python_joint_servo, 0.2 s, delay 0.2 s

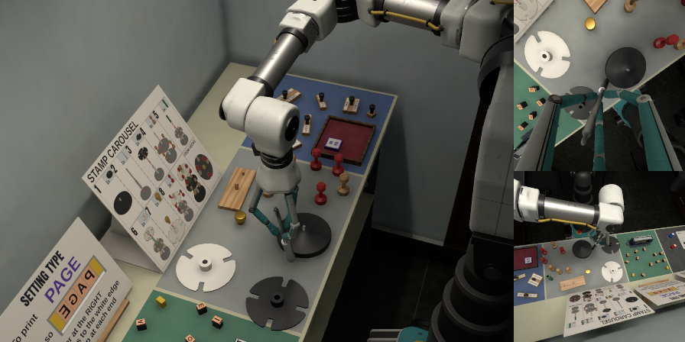R joints 91 21 -101 103 -94 79 60, 411 37 120, -4 0 -100, -92 -39 4, 13, tips 0 -11 200, 14 8 199, -10 6 200. Torso joints 308. Base. Camera 74 830 1140, 31 -64 -70, -91 -40 -4
arm.servo_j([1.580, 0.366, -1.766, 1.802, -1.644, 1.383, 1.049])
arm.gripper.move(0.013)
arm.move_thumb(0.000, -0.011, 0.200)
arm.move_index(0.014, 0.008, 0.199)
arm.move_middle(-0.010, 0.006, 0.200)
torso.move(0.308)
base.move(0.000, 0.000, 0.000)

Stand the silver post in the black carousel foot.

arm.servo_j([1.581, 0.396, -1.776, 1.850, -1.675, 1.372, 1.071])
arm.gripper.move(0.012)
arm.move_thumb(0.000, -0.010, 0.200)
arm.move_index(0.013, 0.008, 0.199)
arm.move_middle(-0.009, 0.005, 0.199)
